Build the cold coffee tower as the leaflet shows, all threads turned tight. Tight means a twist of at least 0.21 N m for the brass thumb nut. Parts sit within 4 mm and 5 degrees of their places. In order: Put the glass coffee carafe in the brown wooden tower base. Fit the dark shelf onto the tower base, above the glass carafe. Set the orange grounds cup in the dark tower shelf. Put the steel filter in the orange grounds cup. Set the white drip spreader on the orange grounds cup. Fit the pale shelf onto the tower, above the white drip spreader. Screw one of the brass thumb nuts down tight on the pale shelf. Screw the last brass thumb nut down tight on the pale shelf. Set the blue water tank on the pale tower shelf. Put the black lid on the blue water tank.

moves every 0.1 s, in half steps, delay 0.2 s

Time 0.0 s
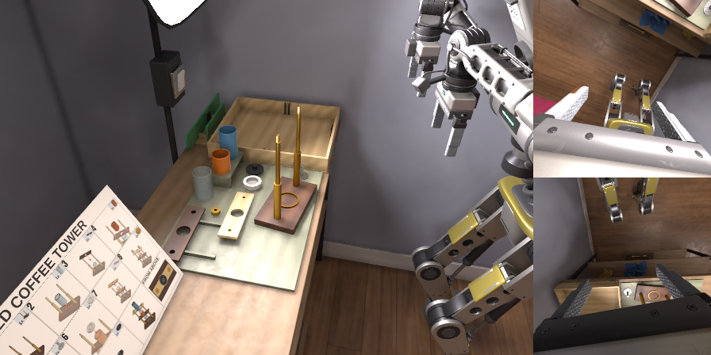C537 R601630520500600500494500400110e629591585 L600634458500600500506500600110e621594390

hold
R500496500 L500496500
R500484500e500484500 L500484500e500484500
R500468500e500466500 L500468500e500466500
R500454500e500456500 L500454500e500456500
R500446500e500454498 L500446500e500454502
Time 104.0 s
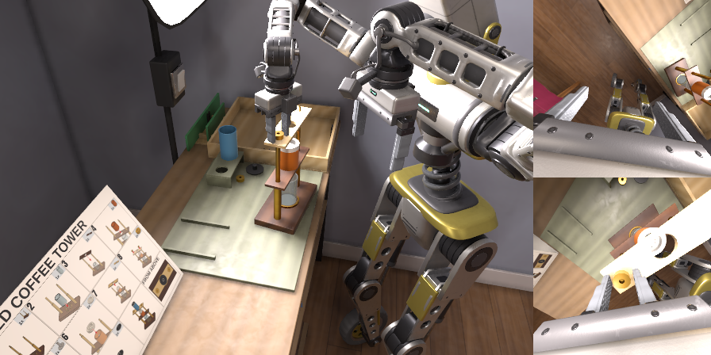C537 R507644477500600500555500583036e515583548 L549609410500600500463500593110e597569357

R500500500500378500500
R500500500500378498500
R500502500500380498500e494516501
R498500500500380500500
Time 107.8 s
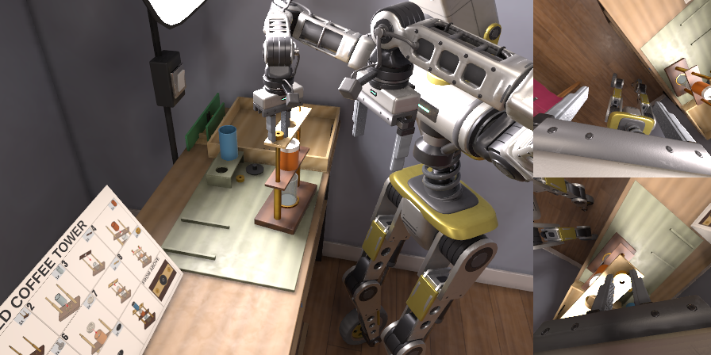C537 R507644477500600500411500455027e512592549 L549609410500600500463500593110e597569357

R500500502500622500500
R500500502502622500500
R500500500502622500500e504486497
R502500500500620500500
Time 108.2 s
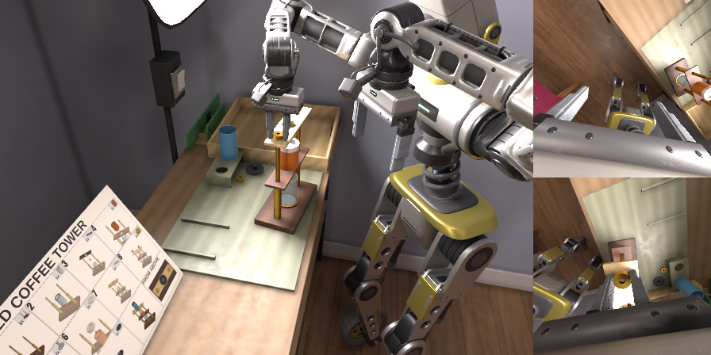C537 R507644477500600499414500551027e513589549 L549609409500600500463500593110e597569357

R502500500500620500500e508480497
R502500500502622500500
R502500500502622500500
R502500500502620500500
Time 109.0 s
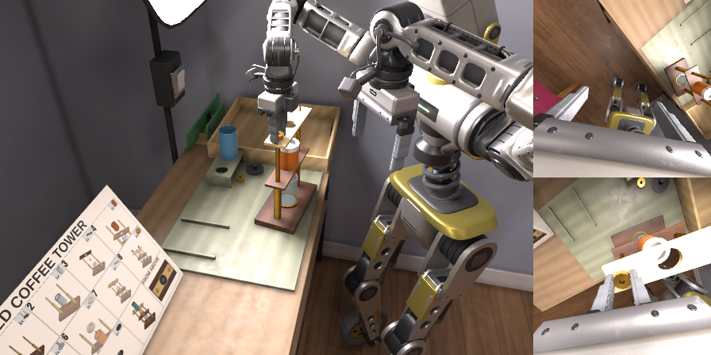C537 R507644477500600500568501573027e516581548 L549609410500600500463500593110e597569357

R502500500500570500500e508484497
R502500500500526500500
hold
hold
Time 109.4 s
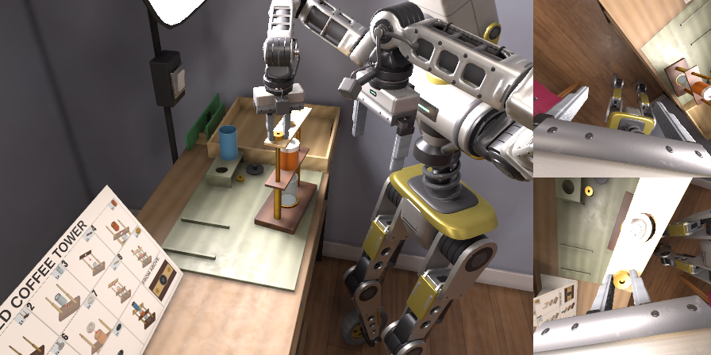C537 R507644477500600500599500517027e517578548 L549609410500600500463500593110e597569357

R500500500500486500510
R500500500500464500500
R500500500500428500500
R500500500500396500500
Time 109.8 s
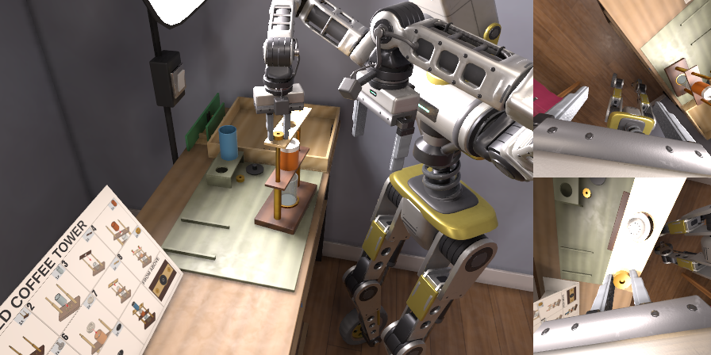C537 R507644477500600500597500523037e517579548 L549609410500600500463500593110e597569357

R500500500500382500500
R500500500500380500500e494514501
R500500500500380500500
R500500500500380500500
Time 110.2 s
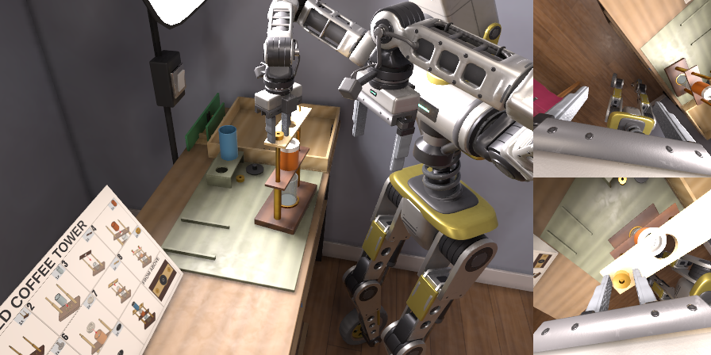C537 R507644477500600500564500577037e516583548 L549609410500600500463500593110e597569357

R500502500500378500500
R500502500500378500500e494514501
R500500500500380500500
R500500500500380500500
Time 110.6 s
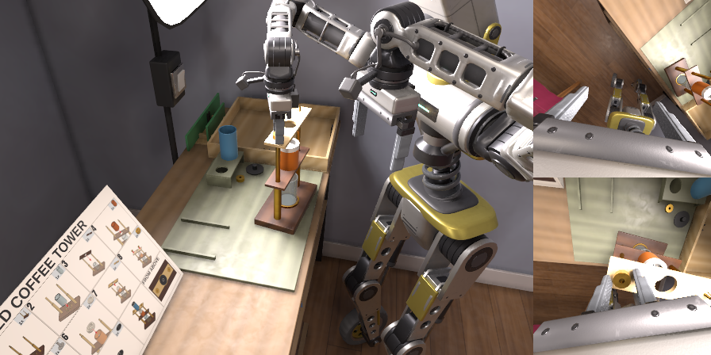C537 R507644477500600500470500595037e514587549 L549609410500600500463500593110e597569357

R500500500500378500500e496512501
R500500500500378500500
R500500500500380500500
R500500500500380498500
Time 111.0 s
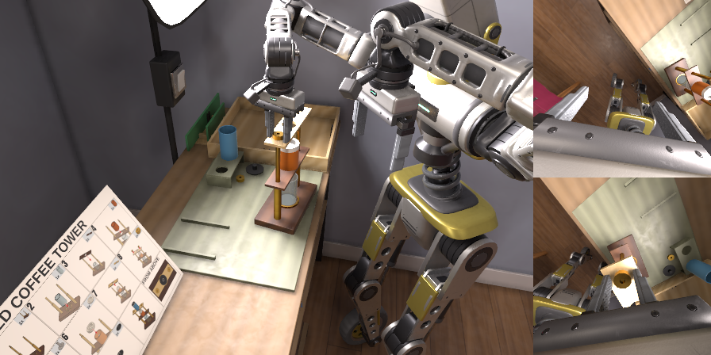C537 R507644477499600500407500536037e513590549 L549609410500600500463500593110e597569357

R500500500500378498500e496512499
R498500500500378500500
R500500500500380500500
R500500500500380500500e498508498
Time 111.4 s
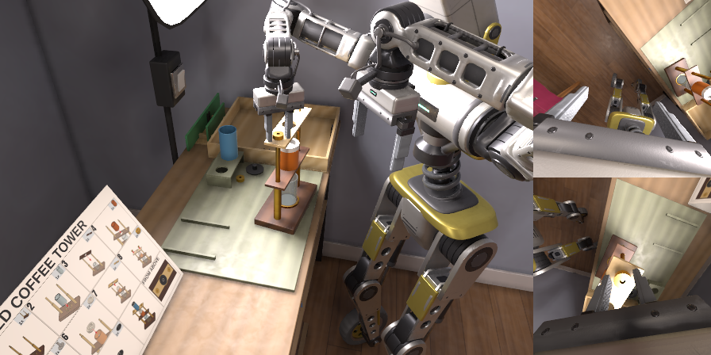C537 R507644477500600500413500450037e512593549 L549609410500600500463500593110e597569357

R500500500500378500500
R500500500500378500500
R500500500500380500500
R500500500500380500500e498508498
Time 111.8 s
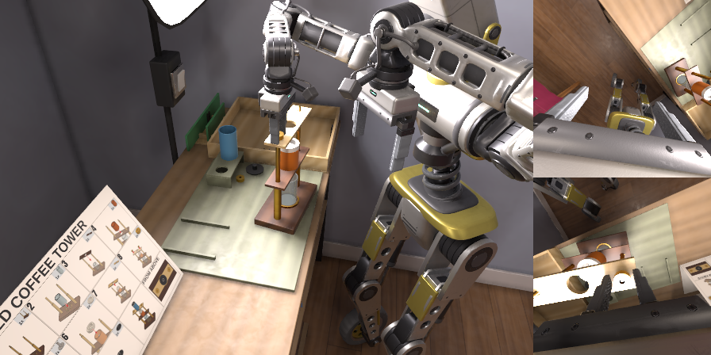C537 R507644477500600500485500401037e511596549 L549609409500600500463500593110e597569357

R500500500500378500500
R500500500500386500500
R500500500500428500500
hold
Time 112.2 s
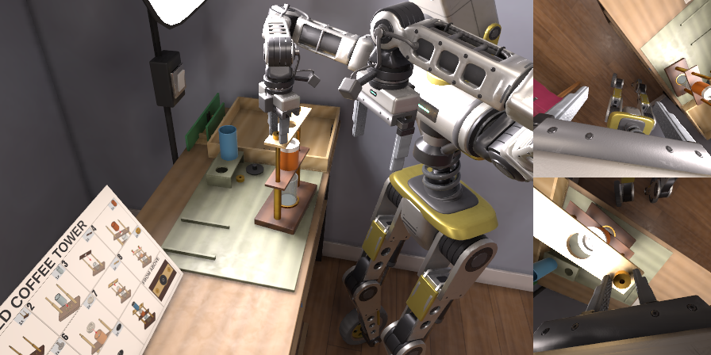C537 R507644477500600500567500426037e510598549 L549609410500600500463500593110e597569357

R500500500500496500500
hold
hold
R500500500500508500463
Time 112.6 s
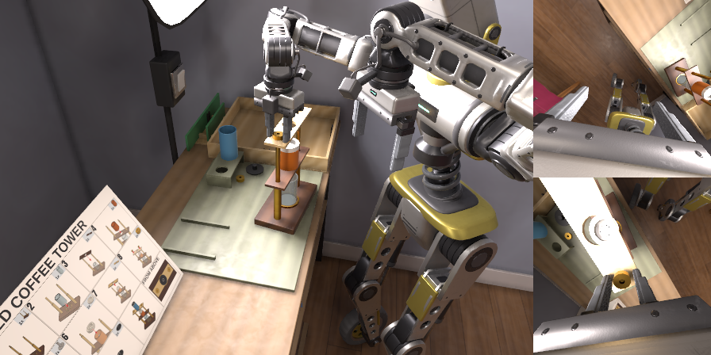C537 R507644477500600500581500442037e510599549 L549609410500600500463500593110e597569357

R500500500500520500500
R500500500500556500500e502490500
R500500500500594500500
R500500500500612500500e504484499
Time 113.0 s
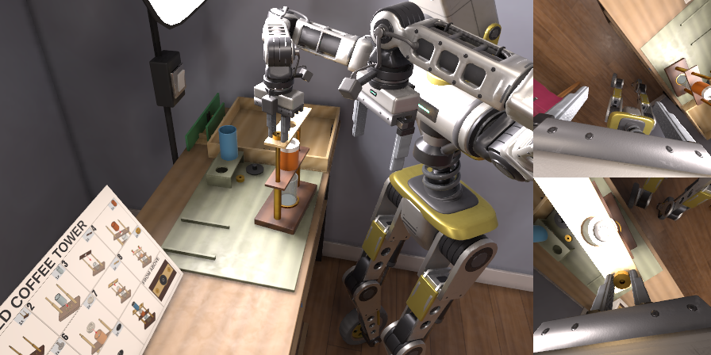C537 R507644477500600500577500437027e510599549 L549609410500600500463500593110e597569357

R500500500500616500500
R500500500500616500500
R500500500500616500500
R500500500500616500500e504486499
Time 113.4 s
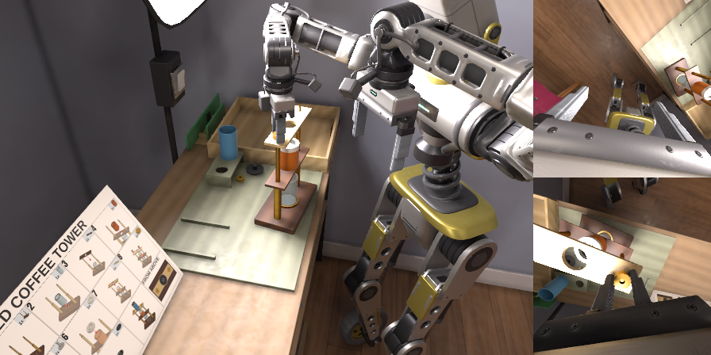C537 R507644477500600500502500400027e511596549 L549609409500600500463500593110e597569357

R500500500500616500500
R500500500500616500500
R500500500500616500500e504486499
R500500500500616500500
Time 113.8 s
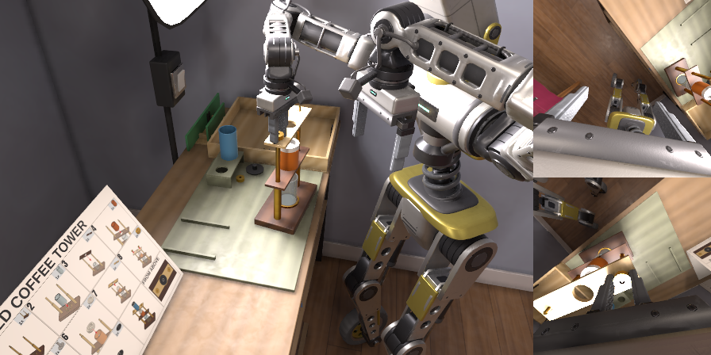C537 R507644477500600500426499433027e512593549 L549609409500600500463500593110e597569357

R500500502500616500500
R500500502500616500500e506484499
R500500502500616500500
R500500502500616500500
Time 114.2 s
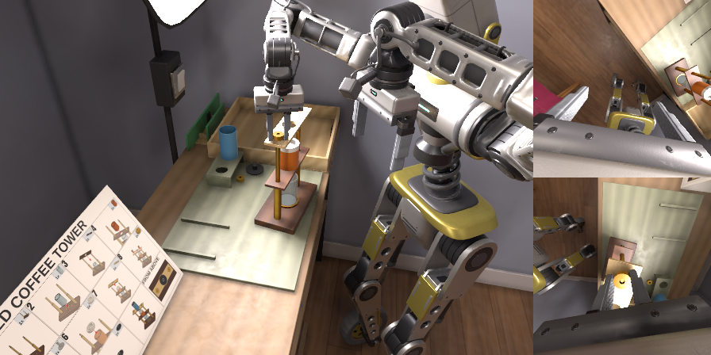C537 R507645477500600500401500512027e513590549 L549609409500600500463500593110e597569357

R500500500500616500500e506484497
R502500500500616500500
R502500500500608500500
R502500500500568500500
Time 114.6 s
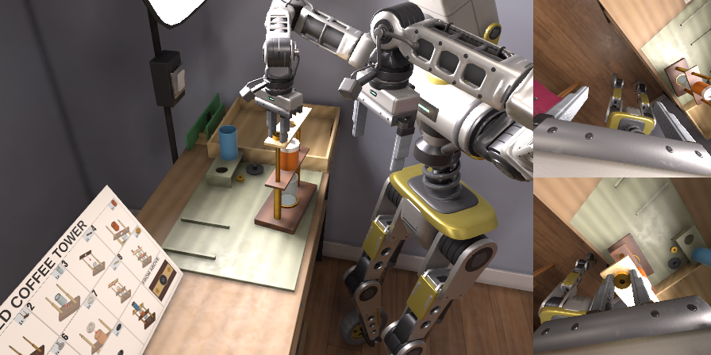C537 R507645477500600500444500583027e514587549 L549609410500600500463500593110e597569357

hold
R500500500500506500500
hold
R500500500500504500500
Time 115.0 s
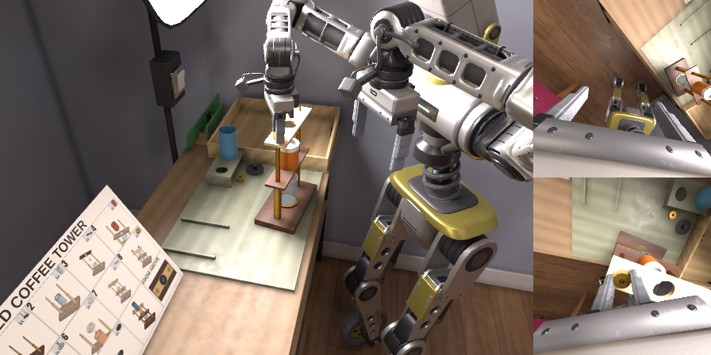C537 R507645477500600500481500598027e514586549 L549609410500600500463500593110e597569357

R500500500500514500500
R500500500500522500500
R500500500500518500500
hold
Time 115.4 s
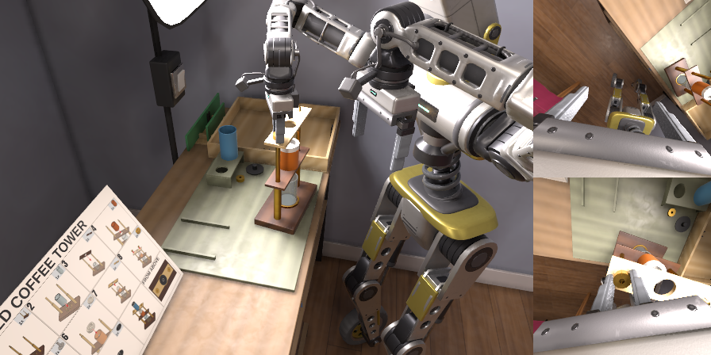C537 R507645477500600500489500599027e514586549 L549609410500600500463500593110e597569357

hold
R500500500500502500516
hold
hold
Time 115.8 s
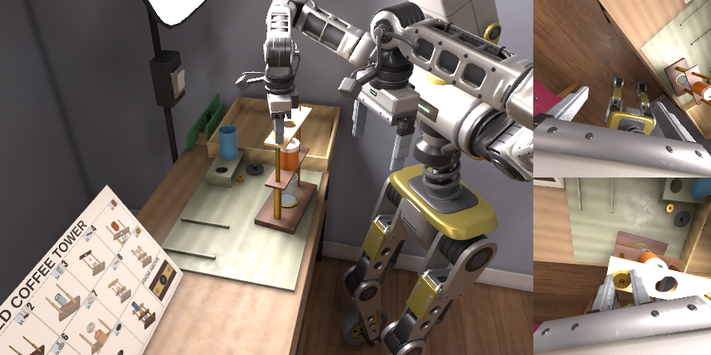C537 R507645477500600500492500600027e514586549 L549609410500600500463500593110e597569357

hold
R500498500
R500492500
R500482500
R500472500
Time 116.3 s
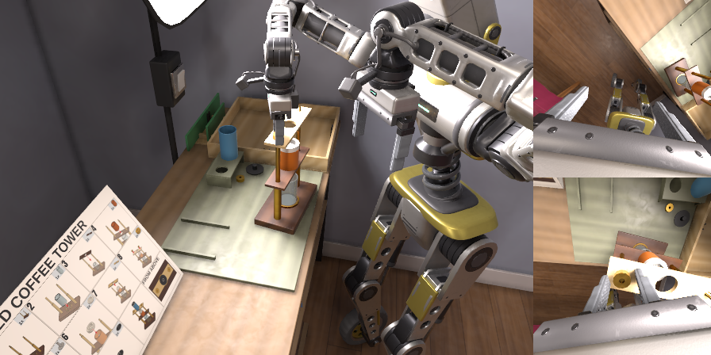C537 R507644477500600500493500600043e514586549 L549609410500600500463500593110e597569357

R500468500
R500476500e506484497
R500486500
R500494500
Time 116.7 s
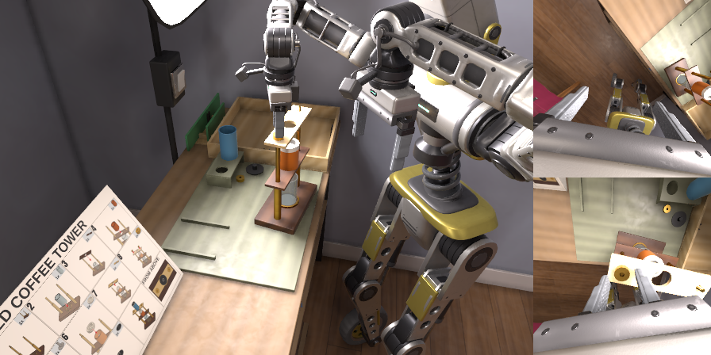C537 R507638477500600500493500600043e515583549 L549609410500600500463500593110e597569357

R500498500
hold
hold
R500508500
R500518500
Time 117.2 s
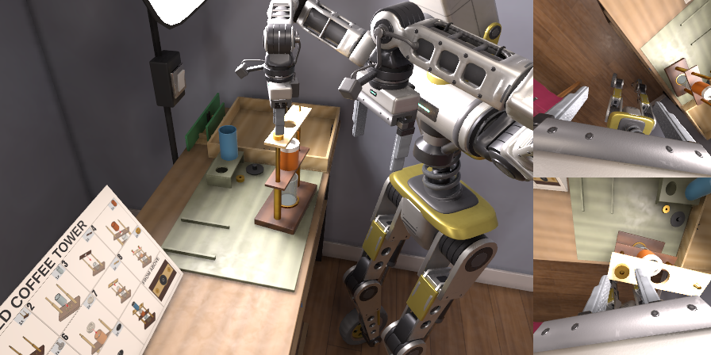C537 R507637477500600500493500600043e516583549 L549609410500600500463500593110e597569357

R500528500
R500532500
R500526500
R498516500
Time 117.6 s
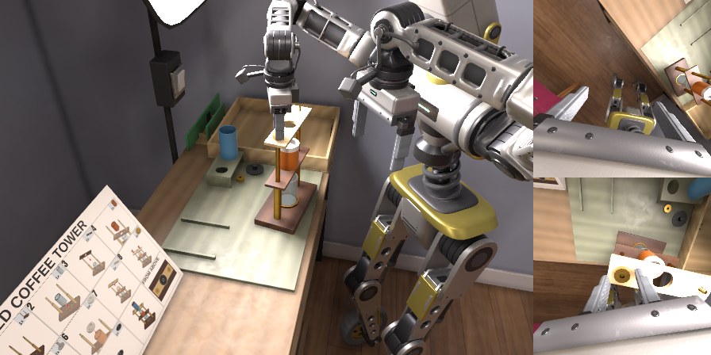C537 R507642477500600500493500600043e515585549 L549609410500600500463500593110e597569357

R500508500
hold
hold
hold
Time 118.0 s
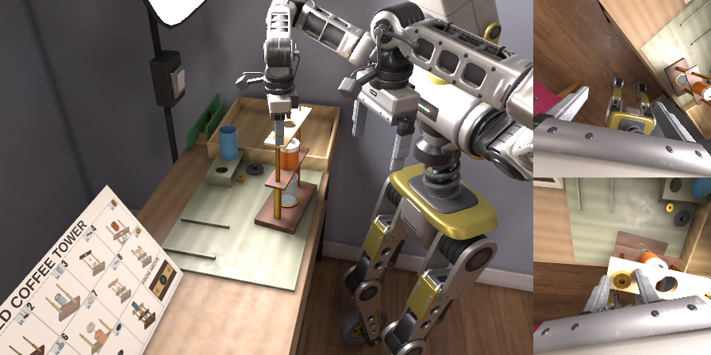C537 R507645477500600500493500600043e514586549 L549609410500600500463500593110e597569357

R500498500500500500460
R500498500500500500460
R500500500500500500473
hold
hold
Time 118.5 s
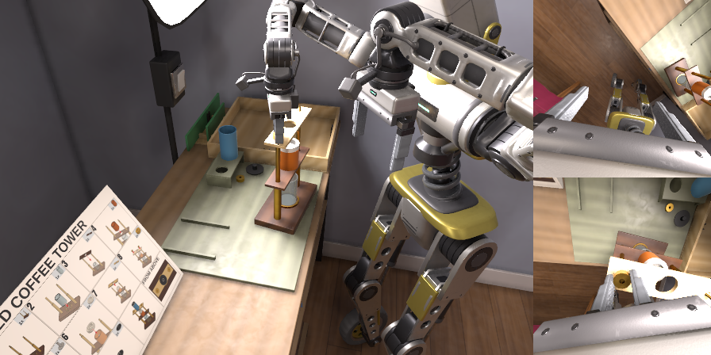C537 R507645477500600500493500600027e514586549 L549609410500600500463500593110e597569357

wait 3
R500500500500512500500
R500500500500524500500
R500500500500520500500
hold
hold
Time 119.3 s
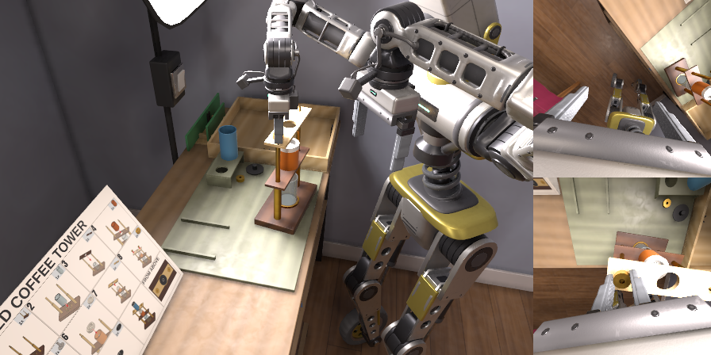C537 R507645477500600500503500600026e514585549 L549609410500600500463500593110e597569357

R500500500500514500500
R500500500500524500500
R500500500500518500500
hold
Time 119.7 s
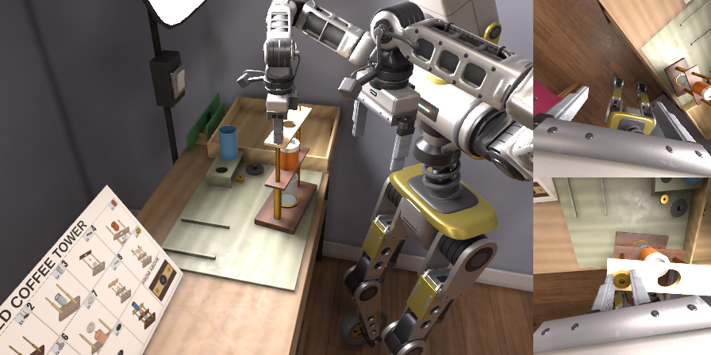C537 R507645477500600500514500599025e514585549 L549609410500600500463500593110e597569357

hold
R500500500500514500500
R500500500500526500500
R500500500500522500500
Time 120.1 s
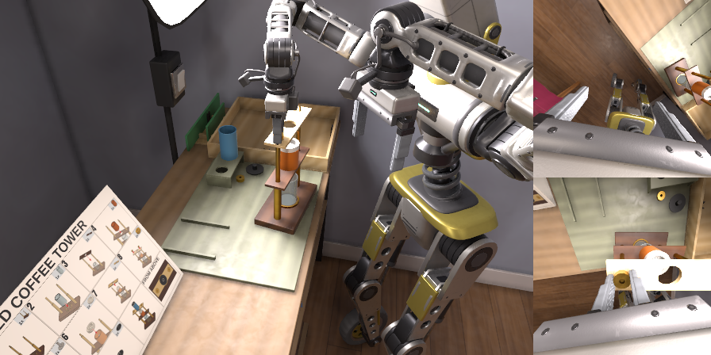C537 R507645477500600500517500599025e514585549 L549609410500600500463500593110e597569357

hold
hold
R500500500500504500517
hold
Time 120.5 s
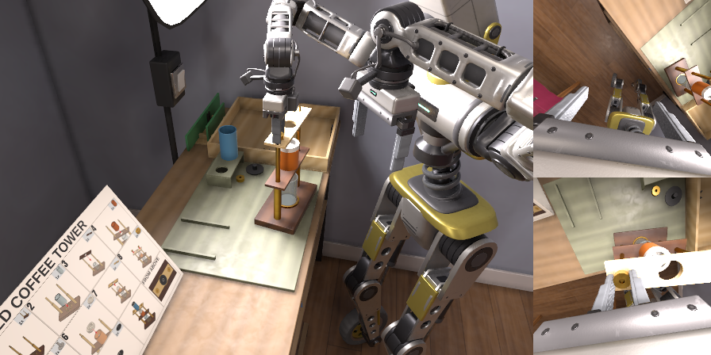C537 R507645477500600500527501596025e515585549 L549609410500600500463500593110e597569357

hold
hold
R500498500
R500490500
R500482500
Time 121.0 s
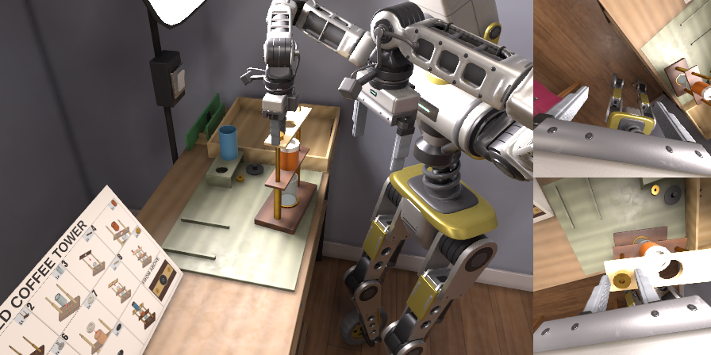C537 R507645477500600500528501596042e515585549 L549609410500600500463500593110e597569357

R500472500
R500468500e508484499
R500474500e508484497
R500486500
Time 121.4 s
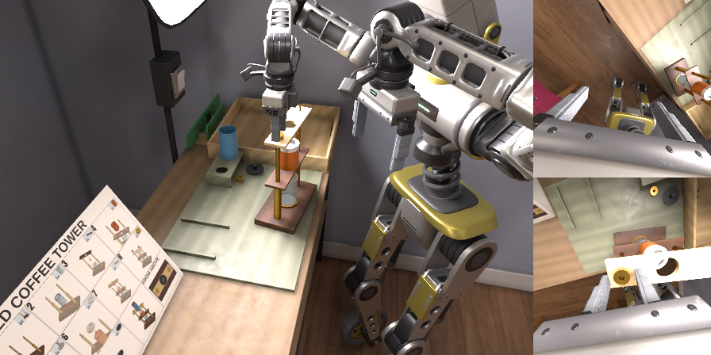C537 R507640477500600499528501596042e516583549 L549609410500600500463500593110e597569357

R500494500
hold
hold
hold
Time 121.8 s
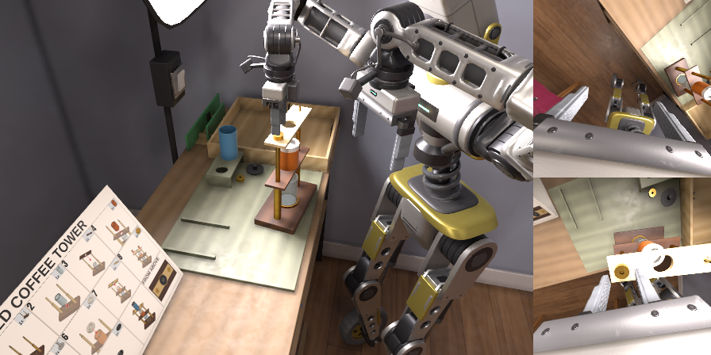C537 R507637477500600500528500596042e516581549 L549609410500600500463500593110e597569357

R492500503500494500492
R481498509500486500500
R467498520500472500500
R456502530500458500500
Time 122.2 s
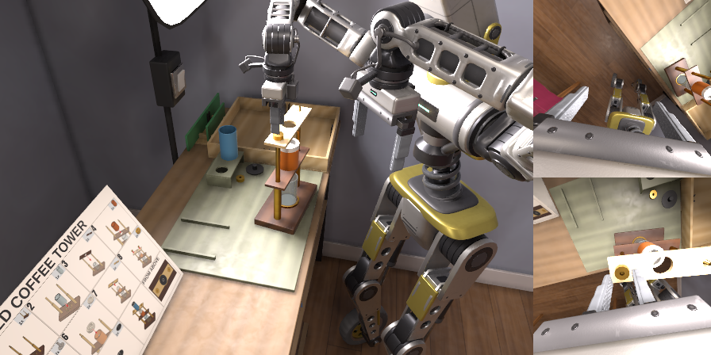C537 R506637477500600500525501597034e516582549 L549609409500600500463500593110e597569357

R448512539500440500500
R443524548500426500500
R450540551500418500500
R462554551500414500500e509534533
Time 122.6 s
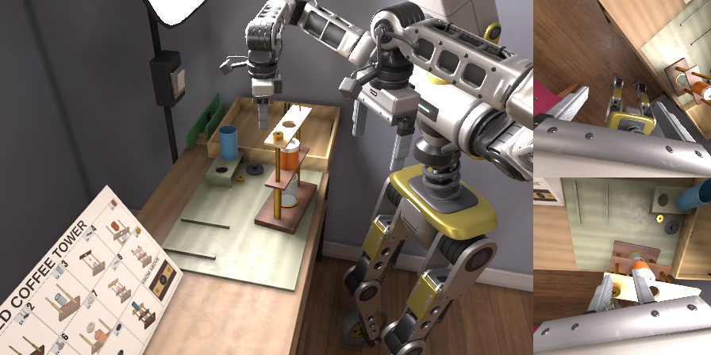C537 R495639486500600499482501598034e516588555 L549609409500600500463500593110e597569357

R474566549500412500500
R481572546500412500500
R485574545500412502500
R487576545500412502500
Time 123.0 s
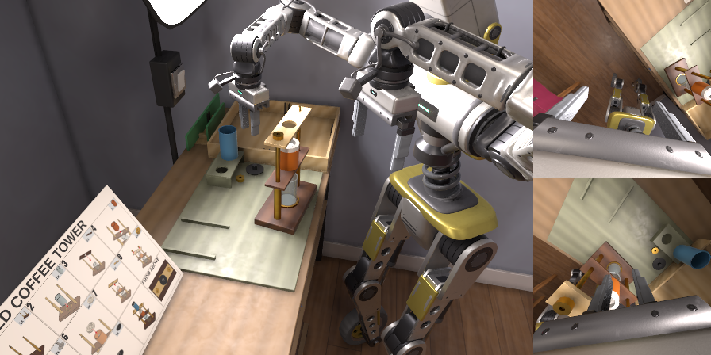C537 R488651495501600500433501574034e518594560 L549609410500600500463500593110e597569357

R487574545500412500500
R487574543500412500500e516524524
R485574543500412500500
R485574545500412500500
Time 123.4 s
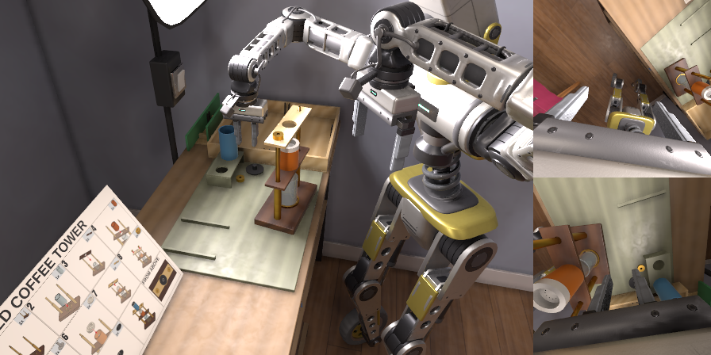C537 R485669506500600500401500510034e521604567 L549609410500600500463500593110e597569357

R487574545498414500500
R487574543498412500500
R487574543500412500500
R487572543500414500500e502514502
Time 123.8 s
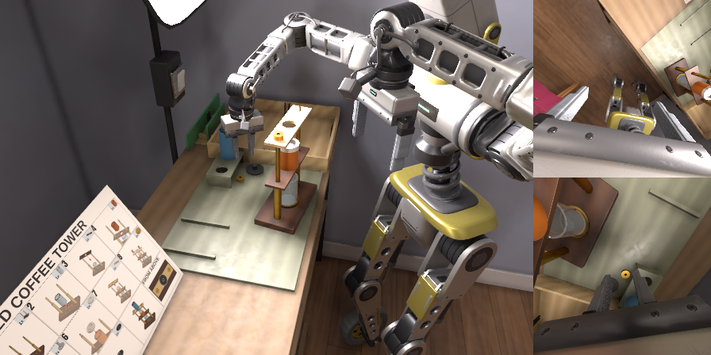C537 R482685515500600499414500449034e524610570 L549609410500600500463500593110e597569357

R488566540500420500500e500510500
R489558534500430500500
R492544526500446500500
R495530519500462500500
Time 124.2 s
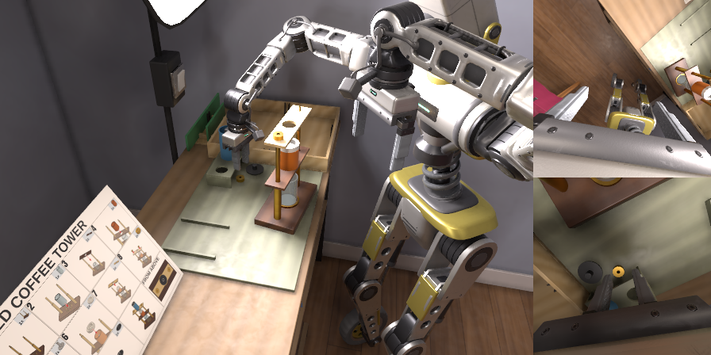C537 R479700524500600500457500410034e524613570 L549609410500600500463500593110e597569357

R496518513500476500500
R497510507500486500500
hold
R500502500
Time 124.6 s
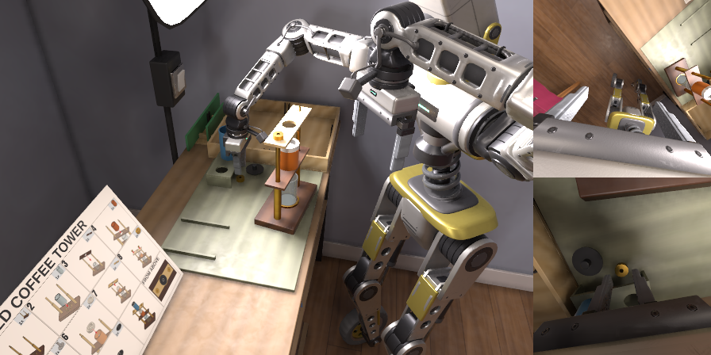C537 R478704527500600500476500403034e524614570 L549609410500600500463500593110e597569357

hold
hold
R500512500
R502524502
R502538502500498502500
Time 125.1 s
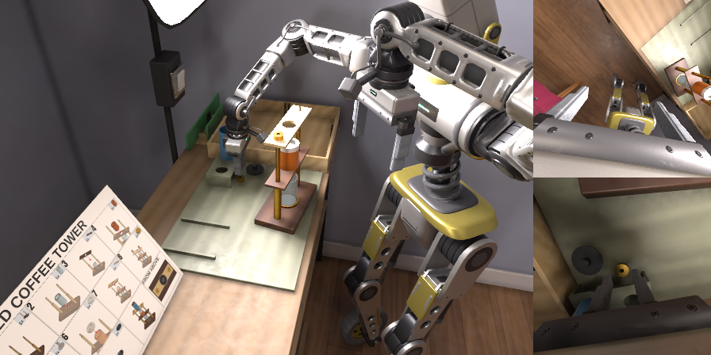C537 R478706527500600500477500403034e523614570 L549609410500600500463500593110e597569357

R500544502
R498536500
R500522500
R500510500
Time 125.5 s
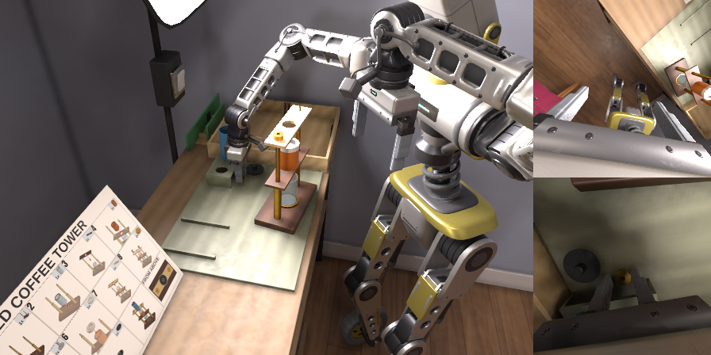C537 R478714527500600500478500403034e521617567 L549609410500600500463500593110e597569357

hold
hold
hold
R500498500500500500466
hold
